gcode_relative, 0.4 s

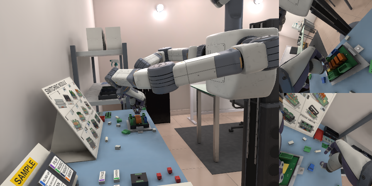R 515 -297 99, 0 0 -100, 97 -26 0, 18, tips 15 24 124, 15 70 125, 6 43 74, -10 40 66, -22 39 60. L 464 -160 71, 0 -33 -94, 100 0 0, 0, tips 15 -40 125, 17 -51 125, 7 -43 72, -10 -40 63, -22 -39 57. Base. Camera 560 860 351, -11 -98 -18, -99 12 -6

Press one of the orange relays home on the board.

T1 G91 G1 X0.0 Y0.0 Z0.0 A0.0 B0.0 C0.0 S17.3
T2 G91 G1 X-0.6 Y0.9 Z-16.7
T2 M100 (index) 0.9 1.1 -0.3
T2 M100 (middle) -0.4 -0.6 -2.7
T2 M100 (ring) 0.1 -0.8 -2.6
T2 M100 (little) 0.8 -1.0 -1.3
